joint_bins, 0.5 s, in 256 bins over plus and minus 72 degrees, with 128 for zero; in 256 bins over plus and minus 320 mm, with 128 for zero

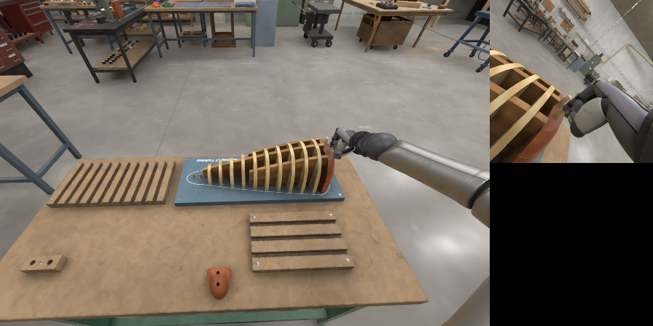R joints 121 63 43 87 -107 -19 44, 633 -320 202, 35 9 -93, 94 -2 35, 0, tips 18 37 67, 14 43 105, 5 37 63, -8 34 55. Torso joints 840. Base. Camera 128 -3 654, 69 -2 -72, -3 -100 0

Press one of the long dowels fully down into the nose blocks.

124 127 128 127 123 131 133 0 128 128 128 128 127 127 128 128 128 128 128 128 128 128 128 128
